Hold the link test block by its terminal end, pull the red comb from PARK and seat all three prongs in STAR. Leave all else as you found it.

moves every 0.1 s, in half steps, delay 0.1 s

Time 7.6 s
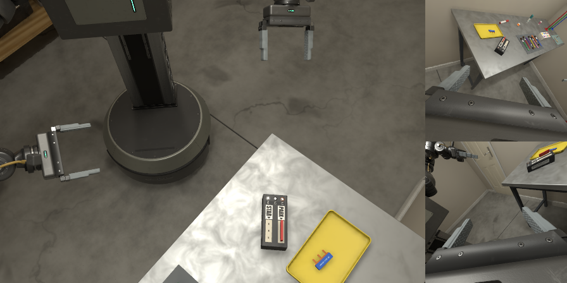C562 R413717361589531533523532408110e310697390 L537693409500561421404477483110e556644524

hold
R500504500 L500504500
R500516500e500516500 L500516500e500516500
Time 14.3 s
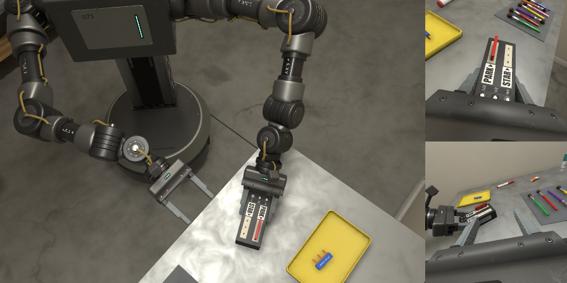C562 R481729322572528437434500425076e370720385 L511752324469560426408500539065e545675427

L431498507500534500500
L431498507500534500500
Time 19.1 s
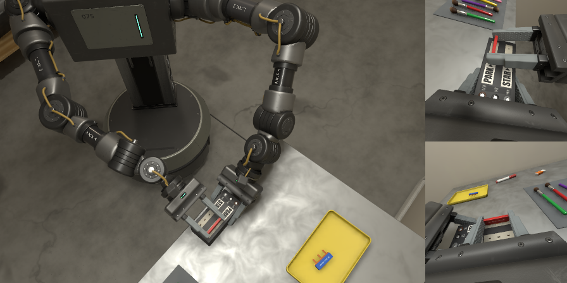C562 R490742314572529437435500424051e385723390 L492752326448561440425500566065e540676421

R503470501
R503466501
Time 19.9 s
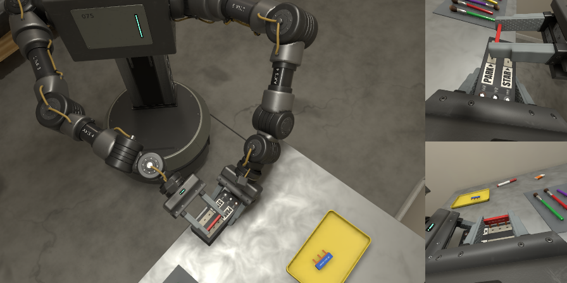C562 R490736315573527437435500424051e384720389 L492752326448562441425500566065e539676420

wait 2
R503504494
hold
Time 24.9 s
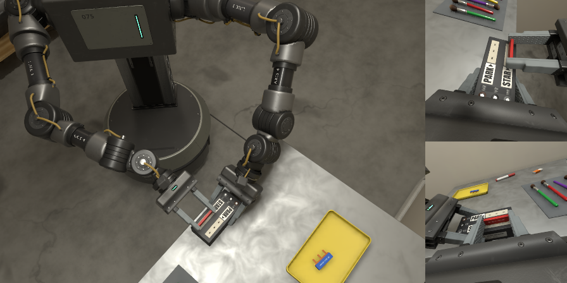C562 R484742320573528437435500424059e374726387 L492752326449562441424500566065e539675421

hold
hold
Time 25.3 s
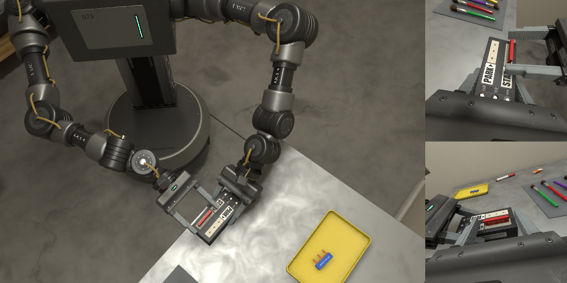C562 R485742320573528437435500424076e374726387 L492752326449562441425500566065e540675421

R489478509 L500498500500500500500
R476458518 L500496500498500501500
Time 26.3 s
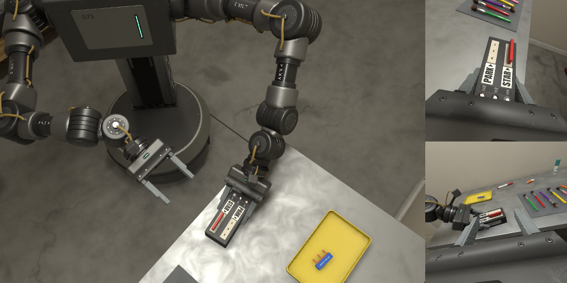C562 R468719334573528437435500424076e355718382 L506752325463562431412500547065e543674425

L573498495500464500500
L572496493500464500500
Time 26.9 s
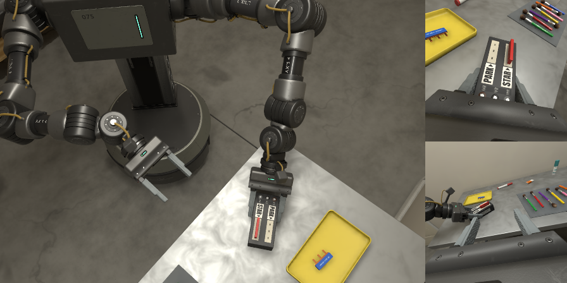C562 R468719333573528437435500424076e355717382 L525752323488562422401499515065e545673428

hold
L504496500498498501500
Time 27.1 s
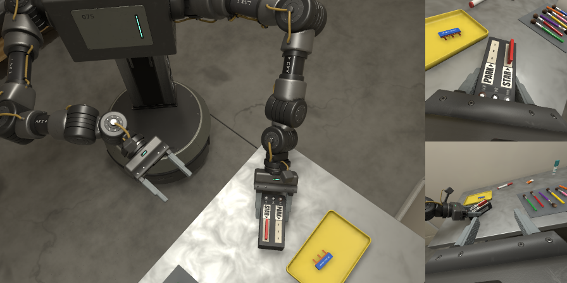C562 R468719333573528437435500424076e355718382 L529752323493562422400500509065e545673428

hold
hold
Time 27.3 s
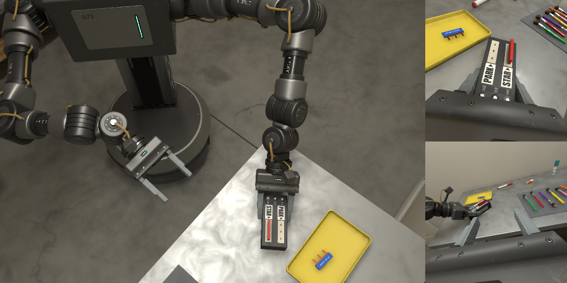C562 R468719333573528437435500424076e355718382 L529752323493562422400500509065e545673428

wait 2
R498498504 L498496501
hold
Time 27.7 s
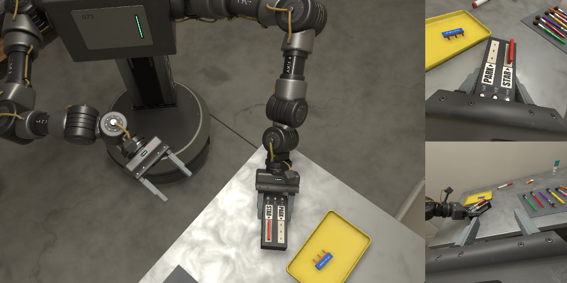C562 R468719333573528437435500424076e355718382 L529752323493562422400500509065e546673428

hold
hold
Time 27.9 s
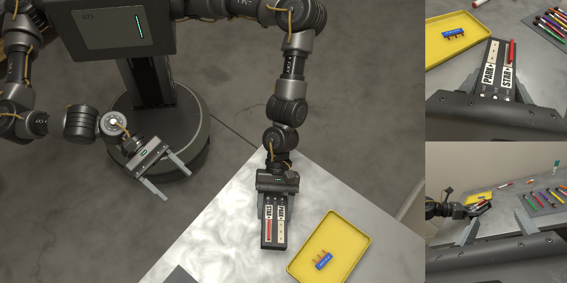C562 R468719334573528437435500424076e355718382 L529752323493562422400500509065e546673428

L498496501500500500527
hold
hold
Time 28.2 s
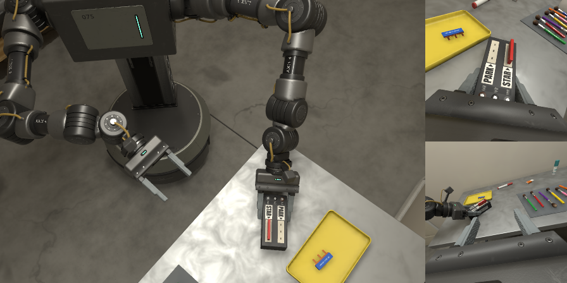C562 R468719334573528437435500424076e355717382 L529751322492562422400500509073e545673428

hold
hold
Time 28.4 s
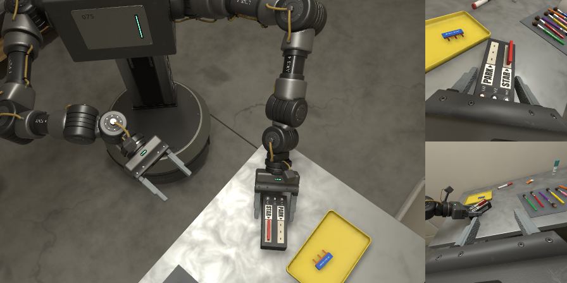C562 R468719334573528437435500424076e355717382 L528751323493562422400500509092e545673428

hold
L500494504
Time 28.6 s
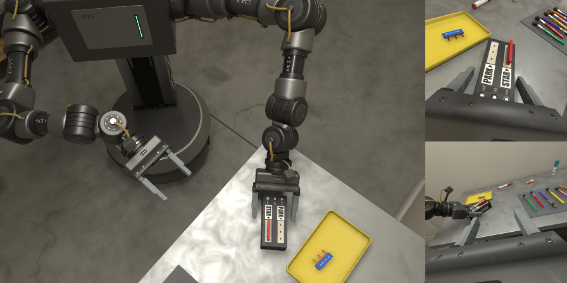C562 R468719334573528437435500424076e355718382 L529751323492562422400500509092e545673428

L500478512
L501460522
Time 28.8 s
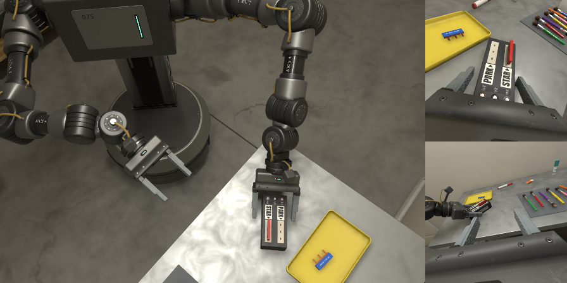C562 R468719334573528437435500424076e355718382 L529749323493562422400500509092e546672430

L503442537
L505432550
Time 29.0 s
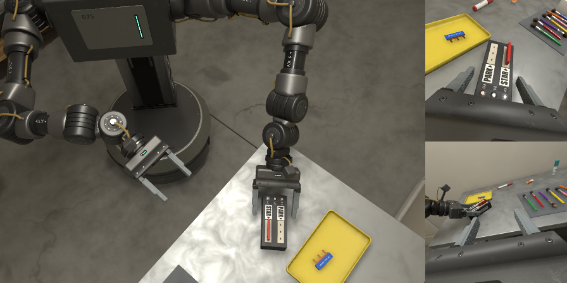C562 R468719334573528437435500424076e355718382 L529744327493562422400500509092e547668434

L505428557
L503436558
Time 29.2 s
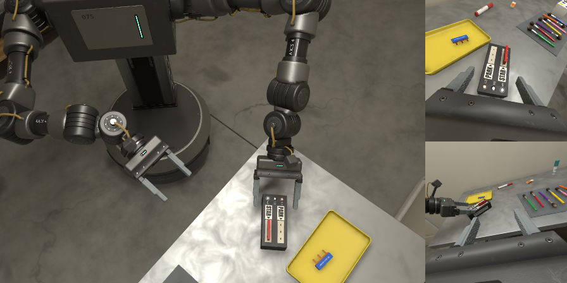C562 R468719334573528437435500424076e355718382 L530737332493561421400500509092e549664441

L504448551
L503464537
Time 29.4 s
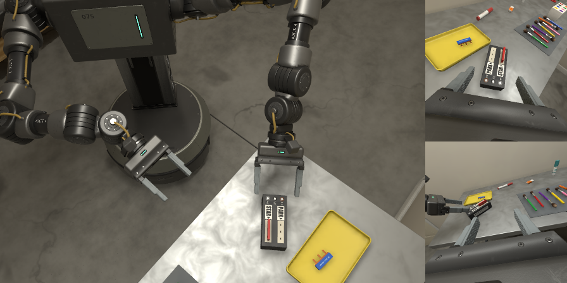C562 R468719334573528437435500424076e355718382 L530732337493561421400500509092e551661447

L502482520
hold
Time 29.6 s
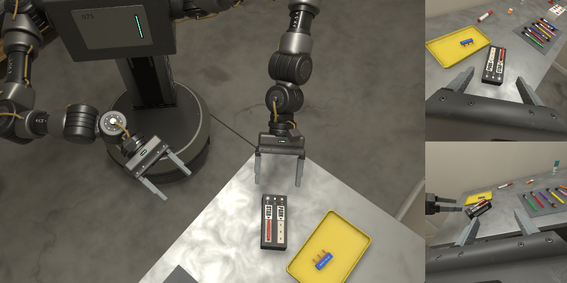C562 R468719334573528437435500424076e355718382 L530729340493562422400500509092e552660450

hold
hold
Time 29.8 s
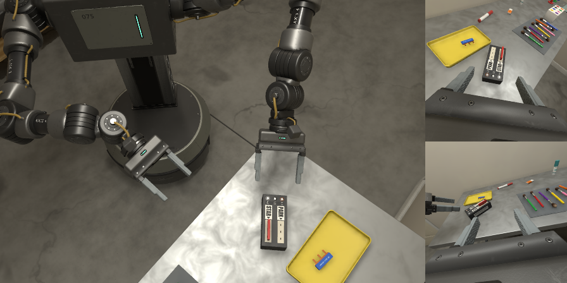C562 R468719334573528437435500424076e355718382 L530729340493562422400500509092e552660450

hold
L500500500
L502500499
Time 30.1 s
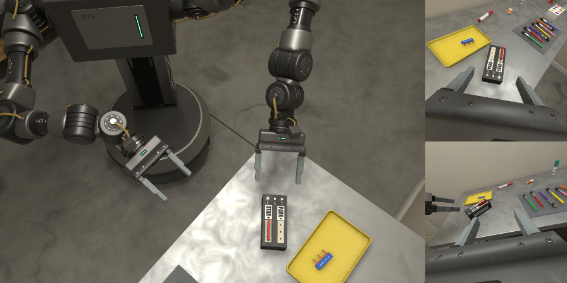C562 R468719334573528437435500424076e355718382 L530729340493562422400500509092e552660450

Le504506500
L500500500
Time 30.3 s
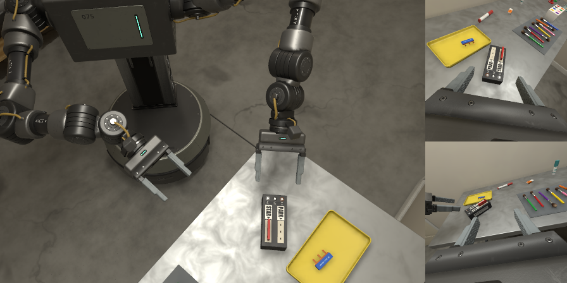C562 R468719334573528437435500424076e355717382 L530729340492562422400500509092e552660450

hold
hold
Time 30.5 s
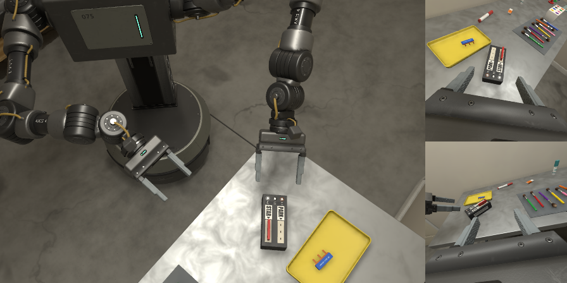C562 R468719334573528437435500424076e355717382 L530729340493562422400500509092e552661450

hold
hold
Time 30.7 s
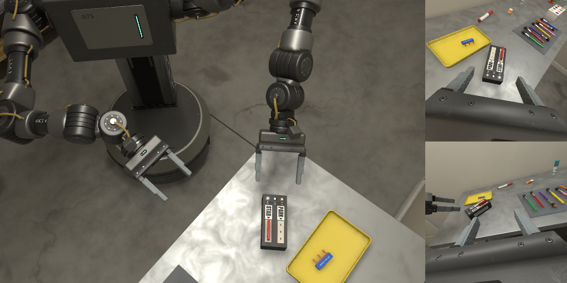C562 R468719334573528437435500424076e355717382 L530729340493562422400500509092e552661450

hold
hold
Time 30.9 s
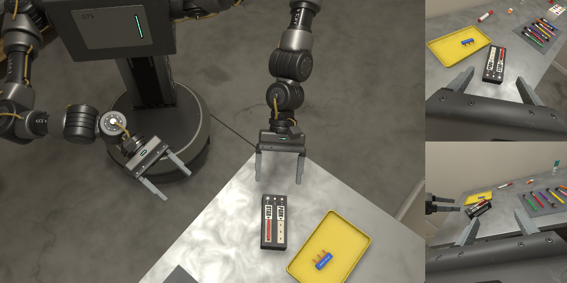C562 R468719334573528437435500424076e355717382 L530729340493562422400500509092e552661450

hold
hold
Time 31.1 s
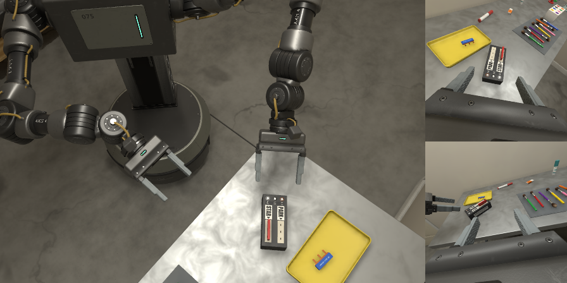C562 R468719334573528437435500424076e355717382 L530729340493562422400500509092e552661450

done
